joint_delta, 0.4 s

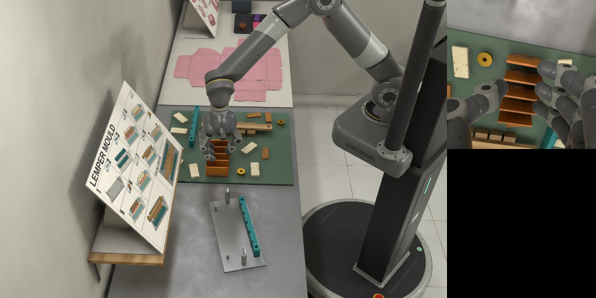R joints -28 37 31 99 -39 58 4, 414 445 127, 0 2 -100, 66 75 2, 35, tips 0 -30 176, 30 28 178, 0 28 178, -30 28 178. Torso joints 709. Base. Camera -471 1307 1269, 52 -52 -68, -72 -70 -2

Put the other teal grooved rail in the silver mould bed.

R574546480417486546407501t500499500i500499500r500499500 B500500500
